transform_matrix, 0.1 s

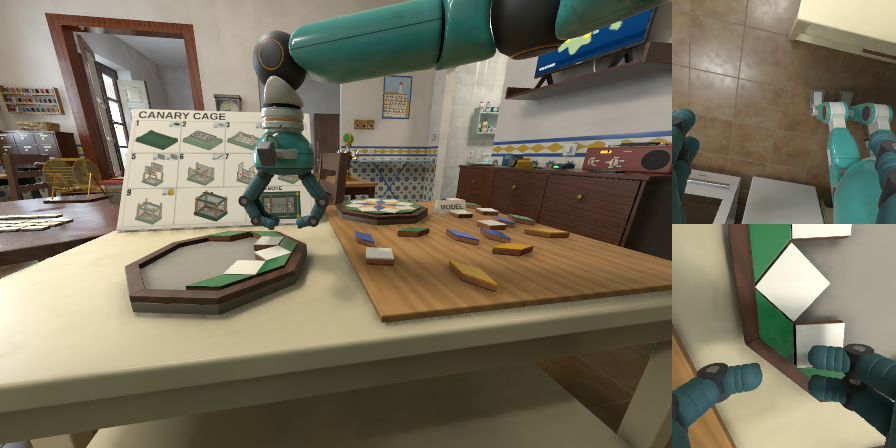R 563 -75 44, 1 1 -100, 36 93 1, 30, tips 0 -23 128, 12 24 130, -12 24 130. L 289 357 268, 0 -1 -100, 0 -100 1, 126, tips 0 75 145, 12 -74 147, -12 -74 147. Base. Head -19 16. Camera 182 -30 158, 91 -31 -27, -32 -95 0
right matrix: -0.933 0.359 0.005 0.563 0.359 0.933 0.013 -0.075 0.000 0.014 -1.000 0.044; gripper: 0.030; thumb: 0.000 -0.023 0.128; index: 0.012 0.024 0.130; middle: -0.012 0.024 0.130
left matrix: 1.000 0.000 -0.003 0.289 0.000 -1.000 -0.005 0.357 -0.003 0.005 -1.000 0.268; gripper: 0.126; thumb: 0.000 0.075 0.145; index: 0.012 -0.074 0.147; middle: -0.012 -0.074 0.147
base: 0.000 0.000 0.000
head: -0.325 0.277

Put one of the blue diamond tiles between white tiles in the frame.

right matrix: -0.937 0.350 0.006 0.554 0.350 0.937 0.013 -0.122 -0.001 0.014 -1.000 0.045; gripper: 0.028; thumb: 0.000 -0.022 0.128; index: 0.012 0.021 0.130; middle: -0.012 0.021 0.130
left matrix: 1.000 0.000 -0.003 0.289 0.000 -1.000 -0.004 0.357 -0.003 0.004 -1.000 0.268
head: -0.323 0.278
